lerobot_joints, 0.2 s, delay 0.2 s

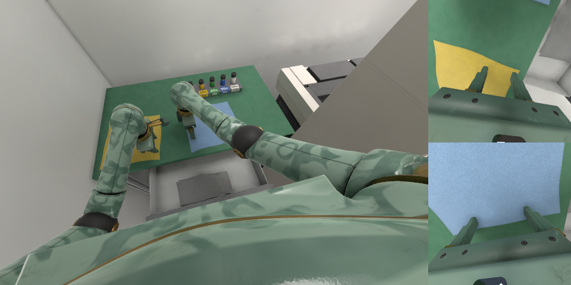R joints 50 -14 -31 48 48 -112 -21, 535 -4 784, 0 0 -100, -100 1 0, 100. L joints 25 9 -25 106 66 -139 -9, 459 157 830, 18 1 -98, -98 0 -18, 50. Torso joints 334. Base. Camera 130 -16 1352, 46 -12 -88, -24 -97 0
{"right_j1.pos": 50.5, "right_j2.pos": -14.0, "right_j3.pos": -31.2, "right_j4.pos": 47.5, "right_j5.pos": 48.0, "right_j6.pos": -111.6, "right_j7.pos": -21.0, "right_grip.pos": 91, "left_j1.pos": 24.9, "left_j2.pos": 9.4, "left_j3.pos": -24.6, "left_j4.pos": 105.7, "left_j5.pos": 65.6, "left_j6.pos": -139.5, "left_j7.pos": -8.7, "left_grip.pos": 46, "t1.pos": 334.3, "forward.pos": 0.0, "left.pos": 0.0, "turn_left.pos": 0.0}

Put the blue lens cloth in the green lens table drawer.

{"right_j1.pos": 48.3, "right_j2.pos": -12.5, "right_j3.pos": -27.4, "right_j4.pos": 56.9, "right_j5.pos": 51.6, "right_j6.pos": -122.6, "right_j7.pos": -17.8, "right_grip.pos": 74, "left_j1.pos": 29.4, "left_j2.pos": 4.9, "left_j3.pos": -26.2, "left_j4.pos": 98.4, "left_j5.pos": 65.5, "left_j6.pos": -140.8, "left_j7.pos": -6.7, "left_grip.pos": 46, "t1.pos": 334.3, "forward.pos": 0.2, "left.pos": 0.0, "turn_left.pos": 0.0}
